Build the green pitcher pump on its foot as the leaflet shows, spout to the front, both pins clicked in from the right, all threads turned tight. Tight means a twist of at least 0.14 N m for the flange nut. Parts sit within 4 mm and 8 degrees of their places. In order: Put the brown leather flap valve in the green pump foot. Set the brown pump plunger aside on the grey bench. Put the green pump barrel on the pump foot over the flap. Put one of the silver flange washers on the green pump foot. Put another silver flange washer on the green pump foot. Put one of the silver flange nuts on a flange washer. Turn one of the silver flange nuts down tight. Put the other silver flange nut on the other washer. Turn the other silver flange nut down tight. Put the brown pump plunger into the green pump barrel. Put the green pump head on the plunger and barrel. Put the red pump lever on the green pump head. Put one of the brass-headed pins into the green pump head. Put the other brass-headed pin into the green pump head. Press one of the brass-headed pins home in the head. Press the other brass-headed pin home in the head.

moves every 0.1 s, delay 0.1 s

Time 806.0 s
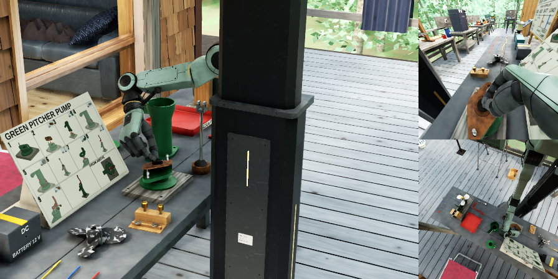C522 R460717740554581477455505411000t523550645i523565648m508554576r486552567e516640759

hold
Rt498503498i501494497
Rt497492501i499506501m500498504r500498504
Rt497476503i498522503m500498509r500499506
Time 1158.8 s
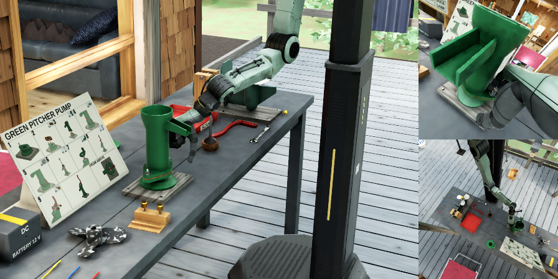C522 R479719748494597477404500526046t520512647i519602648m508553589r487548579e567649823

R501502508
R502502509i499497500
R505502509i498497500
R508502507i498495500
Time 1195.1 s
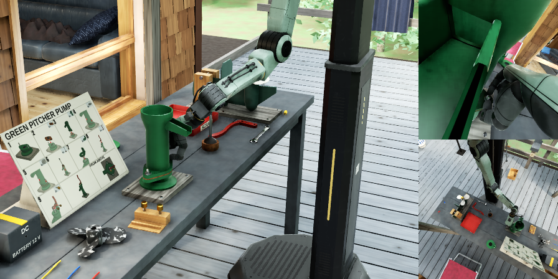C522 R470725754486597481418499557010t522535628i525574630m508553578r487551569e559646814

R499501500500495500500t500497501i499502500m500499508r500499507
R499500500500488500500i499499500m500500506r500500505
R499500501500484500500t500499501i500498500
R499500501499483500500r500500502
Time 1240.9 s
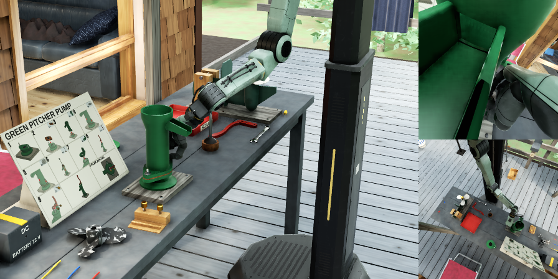C522 R470725753486597480416500555000t516541626i527567630m508553579r486551570e559646814

R502501505t499499500i500502500
R501501502i501502500
Rt500495500i501506500
Rt503494501i499511500m500500505r500498504
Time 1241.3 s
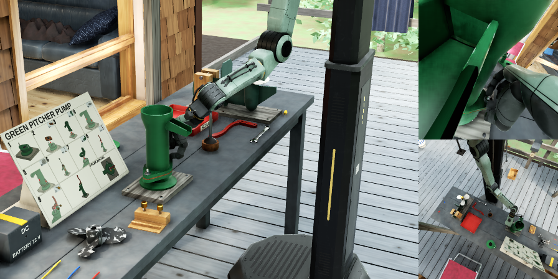C522 R470725754487597480416500555001t515540626i528569630m508553579r486551570e559646815

Rt505496502i497512501m500500507r500499506
Rt505499502i497505500m500500507r500499506
Rt504501501i497499500m500500506r500499505
Rt503501501
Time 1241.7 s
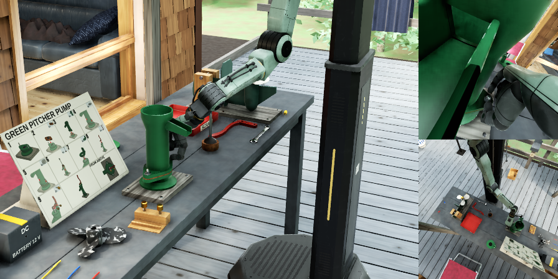C522 R470725754487597480416500555011t520535628i525579630m508552587r486549577e559646815

Rr500499502
Rr500500501
Rr500500501
hold
R500498501
R502492503
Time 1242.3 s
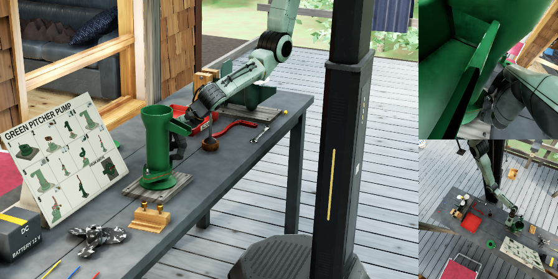C522 R470725754487597480416500555009t522536629i523577630m508552589r486548580e559646815

R504485505
R505481507
R505479507
R504481507
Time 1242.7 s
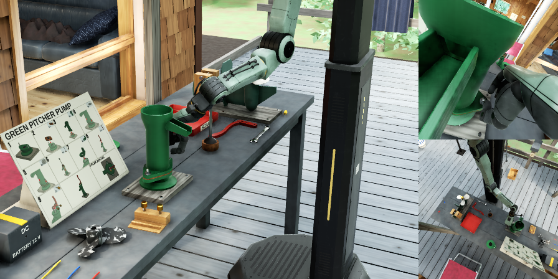C522 R472718756487597480416500555010t522536629i523577630m508552589r486548580e563648819

R503485505
R502493503
R500498500
hold
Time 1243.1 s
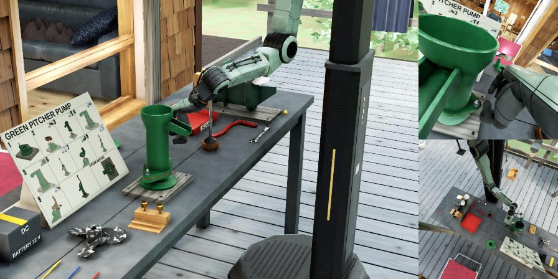C522 R473712758487597480416500555010t522536629i523577630m508552589r486548580e565648821

hold
Ri500500501m500500501
Rt500495507i499507509m499500508
Rt500480517i500522518m498509531
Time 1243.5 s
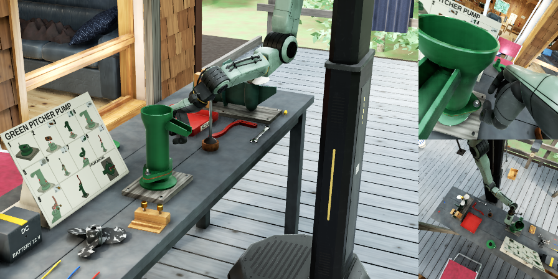C522 R473712758487597480416500555010t522536629i523578631m508552590r486548580e564648821

Rt501467519i505538517m499539553
Rt500460511i506536508m500565549
Rt499472503i506520502m500557527
Rt497486499i504506500m502537506
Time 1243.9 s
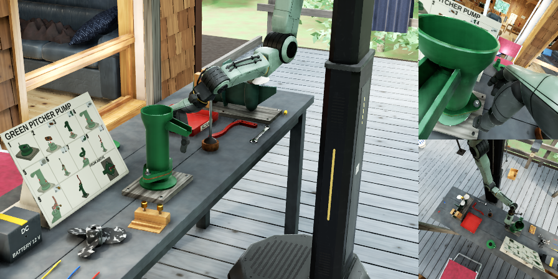C522 R473713758487597480416500555094t523497649i528619650m506601649r486548580e564648821

Rt497495499i502504500m502515500
Rt498498499
R503497501t499502501i500498500m501497500
R510487502499502502500t500506501i500493501m500492500
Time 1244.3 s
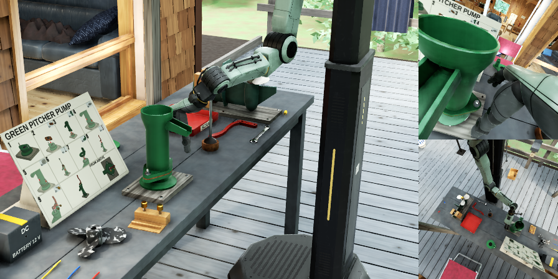C522 R473712758487597480416500555115t519488648i530624650m508625650r486548580e564648821

R518478505498504503500t500510501i500491500m500489500
R524472514497505505500t500511500i501494498m500489499
R525469524496506506500t500508500m500489500
R525469531495507507500t500505499i500496499m500489500
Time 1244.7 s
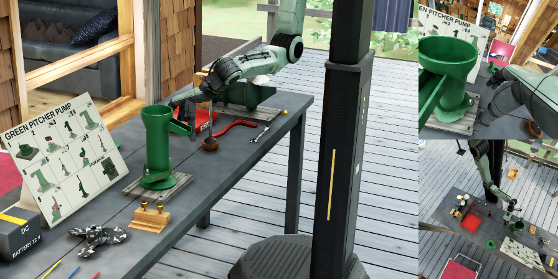C522 R482700764478595477421497561090t520501650i531611650m508610650r486548580e574650831

R524470534494507508500t500503498i500494500m500489500
R522472537495507508500t500507499i500491500m500489500
R521474539495507508500t500509500i500490500m500489500
R522475540494506508500t500510500i500489500m500495500
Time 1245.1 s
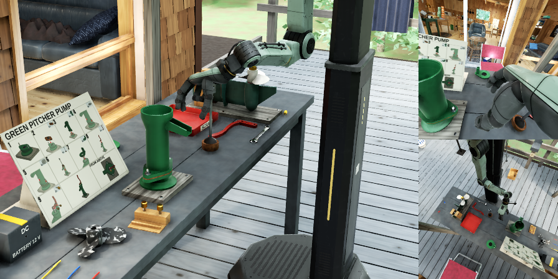C522 R492687780464589472428493569071t520508648i531602650m508596650r486548580e586650848

R522476540494506508500t500511500i500489500m500495500
R522478541494506508500t500511500i500495500
R523479542494505508500t500504500i500496500
R524480542493504508500t500503500
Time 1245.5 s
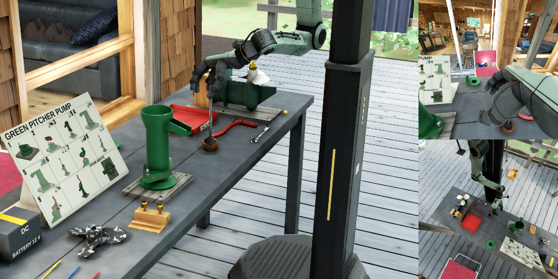C522 R500677796453582467435492575053t520519649i531592650m508591650r486548580e596647862

R524483541492504508500i500498500m500498500
R525486540492504508500t500499500m499500500
R525490538492503508500t500501500i500501500m500501500
R522495533492502507500i500501500m500501500
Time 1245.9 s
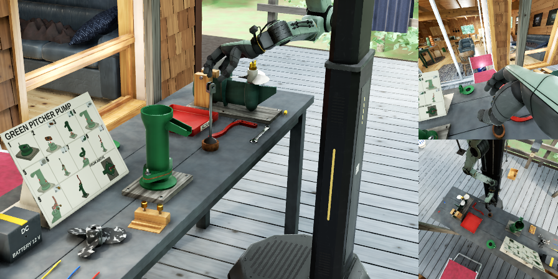C522 R510669814442571461440494580051t520520649i531591650m508590650r486548580e608636884

R519499527493502506500i501500500
R517502522494502505500i500499500
R513505517495501504500
R509508512496501502500
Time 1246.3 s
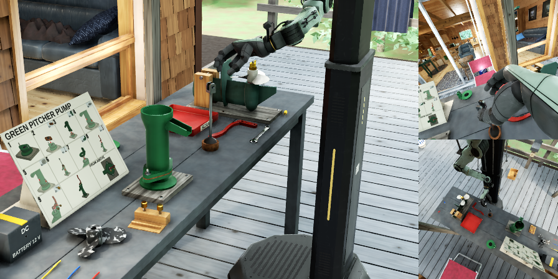C522 R519669826435561455442498581050t520521649i531591650m508591650r486548580e604620907

R507509509497501501500
R504510506498500501500
R500510502499500501500
R499508499
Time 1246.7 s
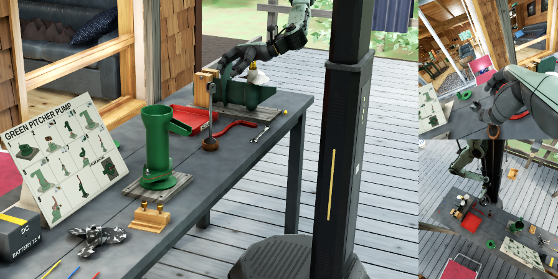C522 R520673829434558453442500582050t520521649i531590650m508591650r486548580e594618913

R500504499
R500501500
R499500500500500500500
hold
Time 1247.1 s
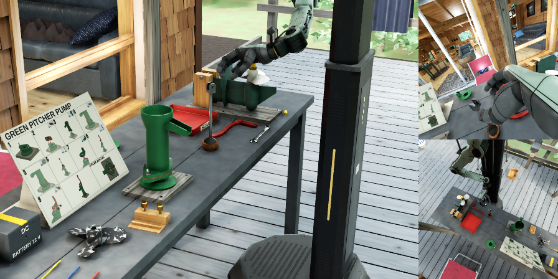C522 R520674828433557453443500582050t520521649i531590650m508591650r486548580e597619911

R500500500
hold
hold
hold
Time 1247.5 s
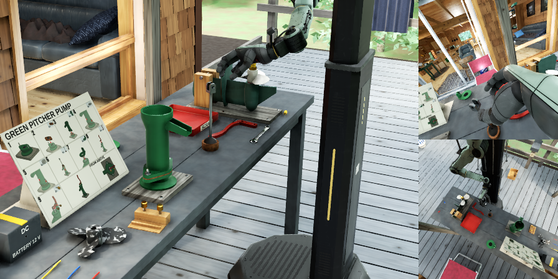C522 R520674828433557453442500582050t520521649i531590650m508591650r486548580e597619911

hold
R497502498
R494504497
R493505496
R492506494
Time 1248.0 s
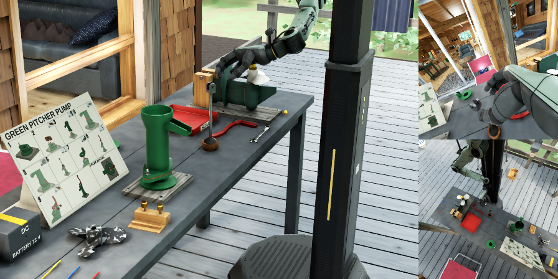C522 R518675828433558453443500582050t520521649i531590650m508591650r486548580e606620907

R489508493
R485511492
R484511491
R485511491
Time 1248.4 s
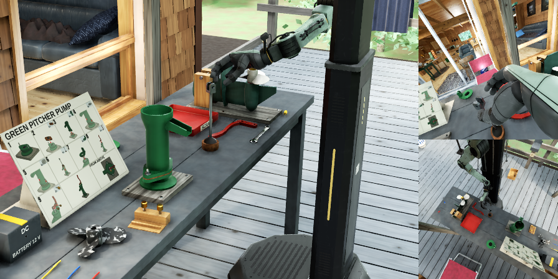C522 R513679825433557453443500582050t520521649i531590650m508591650r486548580e621625893

R488510492
R491508494
R493505496
R497502498
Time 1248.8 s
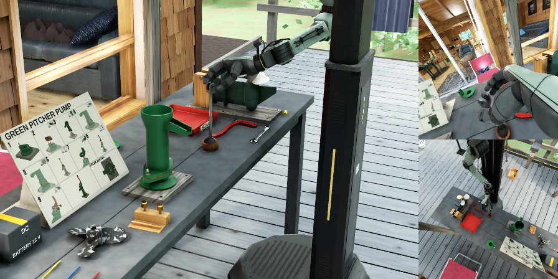C522 R508683821433557453442500582050t520521649i531590650m508591650r486548580e623630884

hold
R500500500
hold
hold
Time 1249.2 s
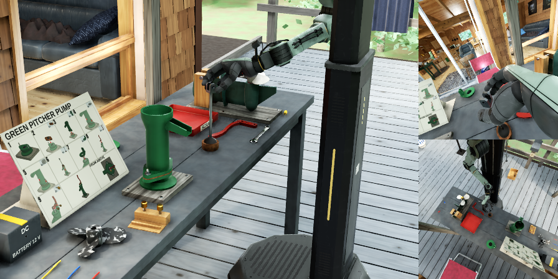C522 R507684820433557453442500582050t520521649i531590650m508591650r486548580e623631882

Rt500503500i500497500m500497500
Rt500505500i500495500m500495500
Ri500495500m500495500
Rt500504500i500495500m500495500
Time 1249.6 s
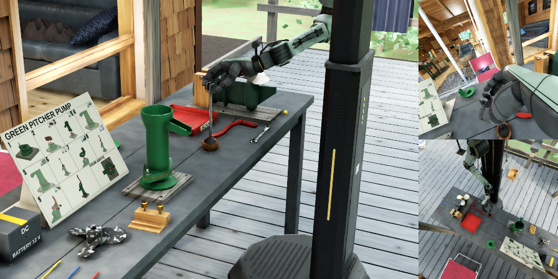C522 R507684820433557453442500582043t520524649i531587650m508587650r486548580e623631882

Rt500504500i500495500m500495500
Rt500504500i500495500m500495500
Rt500504500i500495500m500495500
Rt500504500i500495500m500495500
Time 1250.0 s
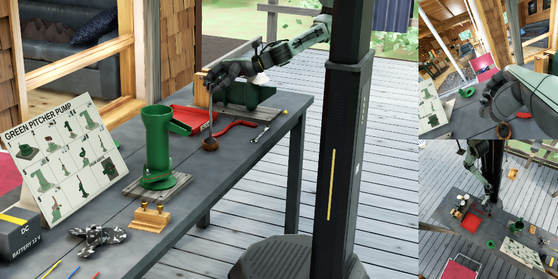C522 R507684820433557453442500582033t520529649i531581650m508581650r486548580e623630882

Rt500504500i500498500m500495500
Rt500504500i500501500m500495500
Rt499505500m500498500
Rt499501500i500499500
Rt501511497i499493498m500493497r500500498
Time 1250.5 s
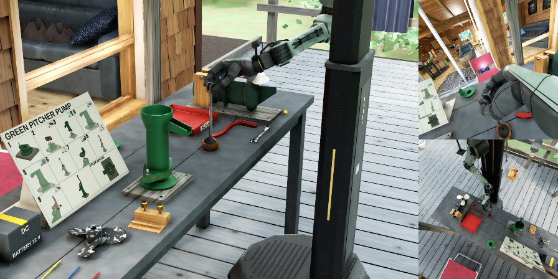C522 R507684820433557453442500582025t520534649i531579650m508577651r486548580e623630882

Rt502523492i498487496m499487494r500500496
Rt503533488i498483495m499482492
Rt503531488i498485495r500500496
Rt503531488i498484495r500500497
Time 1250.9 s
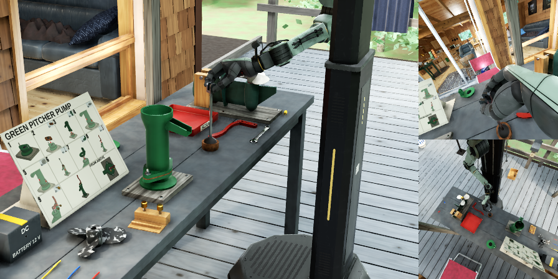C522 R507684820433557453442500582021t520536648i530576649m508576650r486548576e623631882

Rr500500497
Rr500501497
hold
Rr500501497
R501499497500499500500
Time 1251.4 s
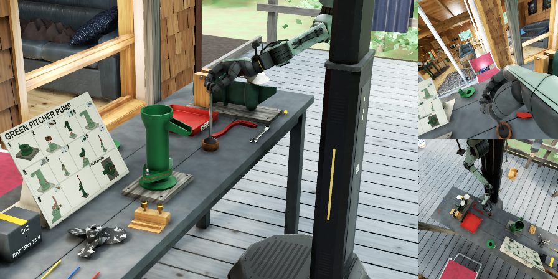C522 R507684820433557453443500582020t520536648i530576649m508576650r486549571e623631882

R503498492500496500500r500501497
R504495486500493500500
R506493479500490500500
R508491473500487500500t505531488i498486495m499482492r500502499
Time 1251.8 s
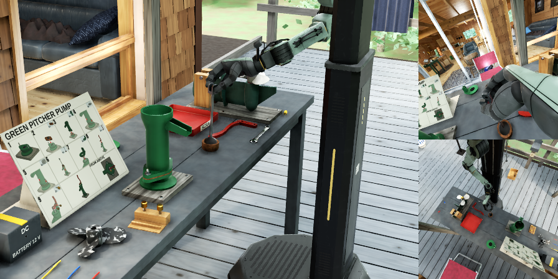C522 R509683816437558448436500577020t519536648i530575649m508576650r486550568e621630885

R511488469500484500500
R513487468500483500500
R513488468499484500500
R513489470499485500500
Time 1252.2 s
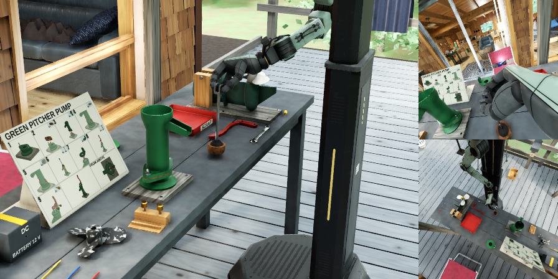C522 R514678801451558435420500560020t519536648i530575649m509576650r486552567e616629890

R512490472500486500500
R511492476500487500500
R510492480499489500500
R508494487499492500500
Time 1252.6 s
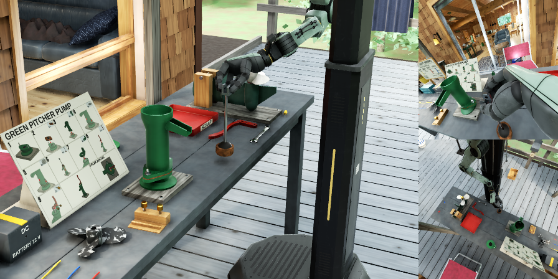C522 R520675789465558426410500543020t520536648i530575649m509576650r486552567e612629892

R504497494
hold
hold
hold
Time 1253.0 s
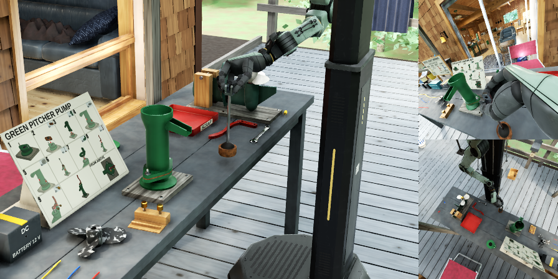C522 R521674786468557424408500539020t520536648i530575649m509576650r486552567e612629892

B507500500
B520500500
B534500500
B542500500
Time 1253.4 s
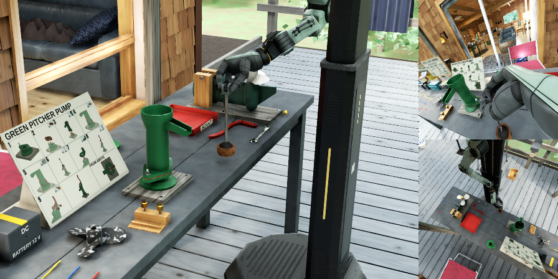C522 R515674789468557425408500539020t520536648i530576649m509575650r486552567e605629896

B545500500
B542500500
R503498499 B533500500
R504498499500500501500 B519500500
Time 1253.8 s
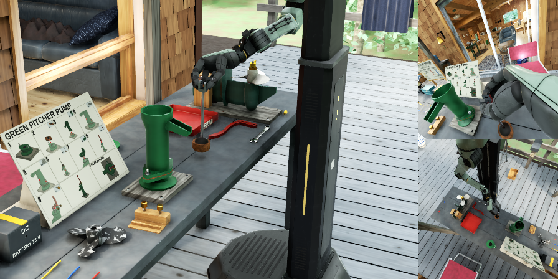C522 R498674797469557424408500539020t520536648i530575649m509576650r486552567e592629902

hold
hold
hold
hold
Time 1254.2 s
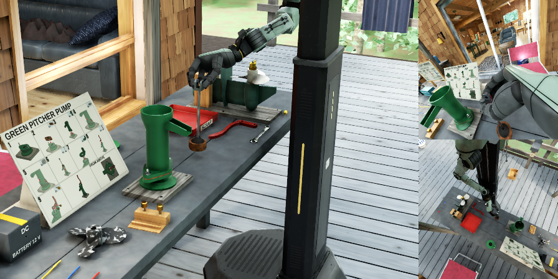C522 R496674798468557424408500539020t520536648i530575649m509575650r486552567e587629904

hold
R499499500
hold
hold
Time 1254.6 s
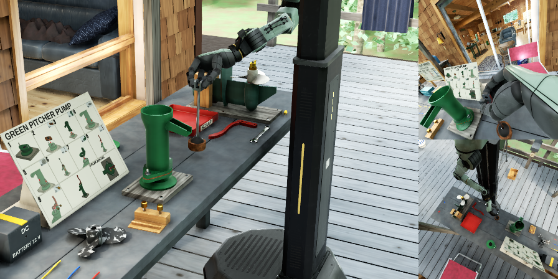C522 R496674798468557424408500539020t520536648i530575649m509576650r486552567e587629904

hold
hold
R494491490500499500500
R489482478500498500500
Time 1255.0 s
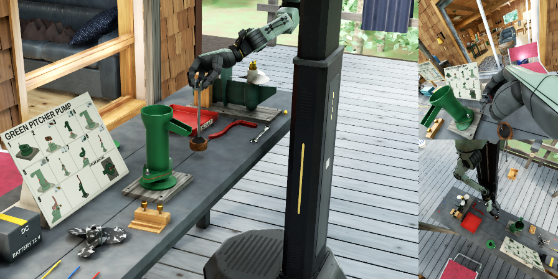C522 R495673796469557424408500538020t520536648i530575649m509575650r486552567e586630902

R486477472500496500500
R485475471500495500500
R485474474500495500500
R486475477500494500500
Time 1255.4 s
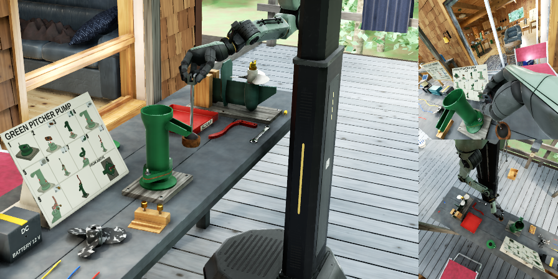C522 R490664785473557423406500533020t520536648i530575649m509576650r486552567e584636894

R487475480499493500500
R487476483499493501500
R487476485500492501500
R487475486500492500500
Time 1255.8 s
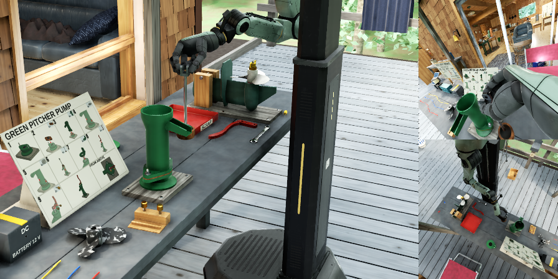C522 R484653776481557420403500523020t520536648i530575649m509575650r486552567e581642881

R487474487500491500500
R487474489500490500500
R486472491499489500500
R485471493500487500500
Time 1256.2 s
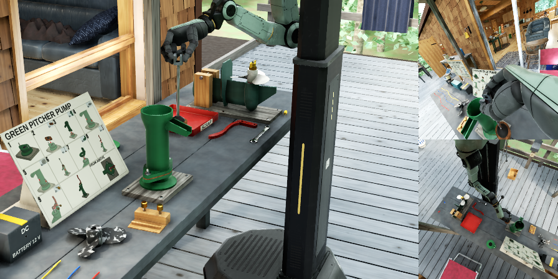C522 R479642770493557418400500508020t520536648i530575649m509575650r486552567e576647868

R484470494500486500500
R484468495500485500500
R484467497500483500500
R483466498500482500500
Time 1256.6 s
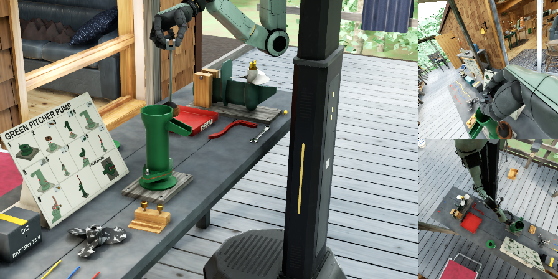C522 R472627767514557419402500482020t520536648i530575649m509576650r486552567e554651850

R483468499500482500500
R484469499500482500500i499486495m498482491
R485471498500482499500
R486473496500481499500
